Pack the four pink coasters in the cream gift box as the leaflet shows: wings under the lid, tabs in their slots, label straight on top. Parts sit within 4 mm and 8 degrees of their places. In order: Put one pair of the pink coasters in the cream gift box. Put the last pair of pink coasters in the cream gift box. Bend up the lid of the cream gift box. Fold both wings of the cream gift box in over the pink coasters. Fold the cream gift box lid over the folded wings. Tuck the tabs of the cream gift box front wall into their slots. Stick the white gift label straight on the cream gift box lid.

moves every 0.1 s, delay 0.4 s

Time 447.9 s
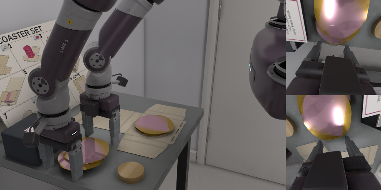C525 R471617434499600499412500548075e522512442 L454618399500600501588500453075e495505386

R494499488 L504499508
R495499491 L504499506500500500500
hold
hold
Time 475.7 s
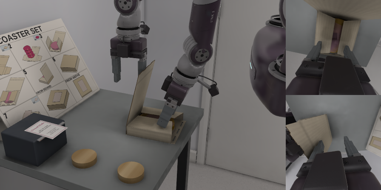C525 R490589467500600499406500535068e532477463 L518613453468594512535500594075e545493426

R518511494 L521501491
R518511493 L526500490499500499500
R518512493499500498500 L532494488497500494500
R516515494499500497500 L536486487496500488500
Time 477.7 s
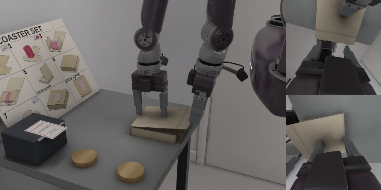C525 R506611460505600496406506534068e528489460 L539605445486599505534501594075e551480428

R501505499 L500517499
L500522499
L500520500500500500500
R501504499499500498500 L500516500
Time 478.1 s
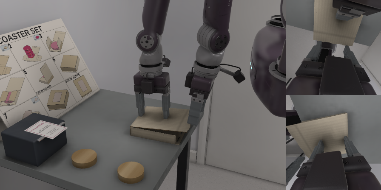C525 R508613459507600496407508535068e527490459 L538608446488599504535500594075e549483430

L501514500
L501513499
L500508499
L498503500
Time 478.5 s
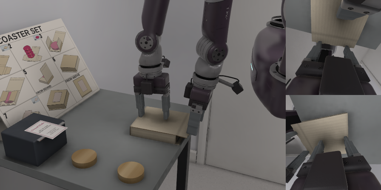C525 R508613459507600496407508535068e527491460 L538615446488599504535500594075e549491431

R502503499499500497500 L495500502
R502503499498500496500 L492499503
R503503498498500495500 L490498503
R504503498498499494500 L490497503
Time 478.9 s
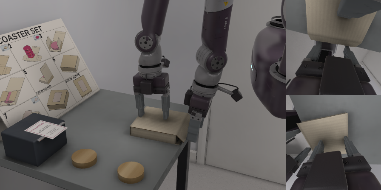C525 R508613459507600496407508535068e527491460 L538621446488599504535500594075e549496431

R504503498498499494500 L490497503
R504503498498500495500 L492498503
R504504498498500496500 L494498502
hold
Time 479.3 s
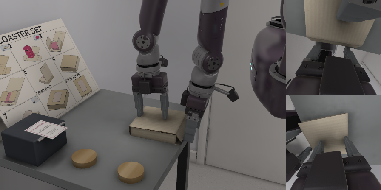C525 R507612459509599495407510535069e527491460 L536621447489599504535500594075e547496432

hold
hold
L499498501
hold
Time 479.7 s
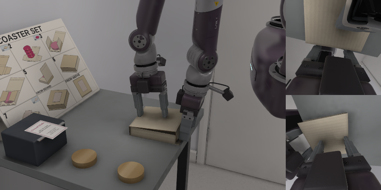C525 R507612459514599494407515534068e526492461 L533621448489599504535500594075e544496433

hold
R504505498500500501500
R504506498502500506500e499503499 L498498501e501500495
R504507498503500509500 L498498502
R503507498504500510500
R502505499502500507500
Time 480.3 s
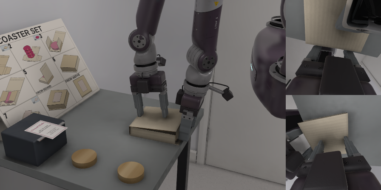C525 R507612459513599494407514534068e526492461 L533621448488599504535500594075e544496433

R502503499
hold
hold
R502503499500500499500
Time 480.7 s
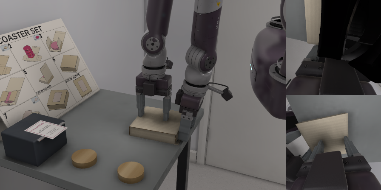C525 R508613459499600499406499535068e527490458 L533621448489599504535501594075e544497432

R502503499499500498500 L500498500
R501503499498500497500
R501503498498500496500
hold
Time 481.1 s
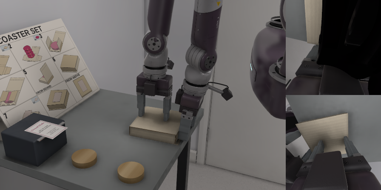C525 R508613459499600499406499535068e527490458 L533621448489599504535500594075e544496432

hold
hold
R501497499 L507497497
R501490499 L513493494500500501500
